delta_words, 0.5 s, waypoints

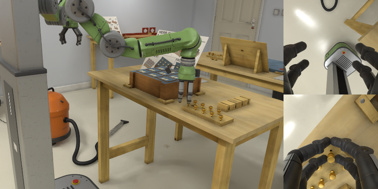R 197 385 1085, 0 100 0, 12 0 99, 0, tips 18 -6 146, 18 7 146, -18 14 147, -18 -14 147. L -441 259 1736, 0 100 0, 98 0 -21, 83, tips 18 49 146, 18 -50 146, -18 -49 147, -18 50 147. Base. Camera 435, 1 32 95, 100 -4 0

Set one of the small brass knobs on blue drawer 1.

R left 9 up 70 away 45 ccw 5t500502499i500497499m500494498r500506498 L right 0 open 1t500501500i500500500m500499499r500501500
